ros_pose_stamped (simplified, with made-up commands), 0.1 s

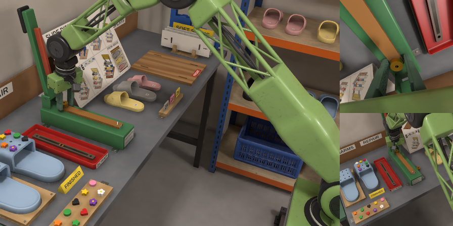R 985 -49 73, 9 -2 -100, 27 96 0, 34. Camera 258 909 834, 28 -79 -54, -92 -39 10
pose: {position: {x: 0.9848, y: -0.0494, z: 0.0726}, orientation: {x: 0.134, y: 0.990, z: -0.006, w: 0.044}}
gripper: {position: 0.0341}

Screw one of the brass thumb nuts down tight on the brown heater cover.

pose: {position: {x: 0.9851, y: -0.0511, z: 0.0726}, orientation: {x: -0.027, y: 0.999, z: 0.002, w: 0.045}}
